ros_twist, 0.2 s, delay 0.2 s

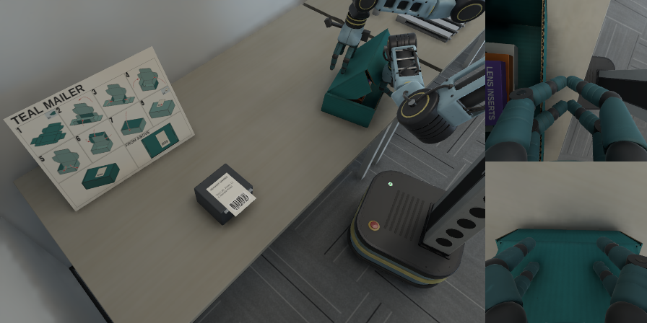R 490 -29 880, 4 4 -100, 4 -100 -3, 75, tips 19 -45 131, 19 46 131, -19 46 131, -19 -46 131. L 299 -35 830, -14 -35 -93, -98 -6 17, 0, tips 19 7 130, 19 -6 130, -19 -4 129, -19 8 131. Base. Camera 295 946 1619, 30 -50 -81, -86 -51 -1

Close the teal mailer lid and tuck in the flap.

right_twist: {linear: {x: -0.005, y: -0.001, z: -0.003}, angular: {x: 0.00, y: 0.00, z: 0.00}}
right_gripper: {position: 0.075}
right_thumb: {thumb_x: 0.000, thumb_y: 0.000, thumb_z: 0.000}
right_index: {index_x: 0.000, index_y: 0.000, index_z: 0.000}
right_middle: {middle_x: 0.000, middle_y: 0.000, middle_z: 0.000}
right_ring: {ring_x: 0.000, ring_y: 0.000, ring_z: 0.000}
left_twist: {linear: {x: 0.002, y: 0.001, z: -0.004}, angular: {x: 0.00, y: -0.07, z: 0.02}}
left_gripper: {position: 0.000}
left_thumb: {thumb_x: 0.000, thumb_y: 0.000, thumb_z: 0.000}
left_index: {index_x: 0.000, index_y: 0.000, index_z: 0.000}
left_middle: {middle_x: 0.000, middle_y: 0.000, middle_z: 0.000}
left_ring: {ring_x: 0.000, ring_y: 0.000, ring_z: 0.000}
cmd_vel: {linear: {x: 0.000, y: 0.000}, angular: {z: 0.00}}
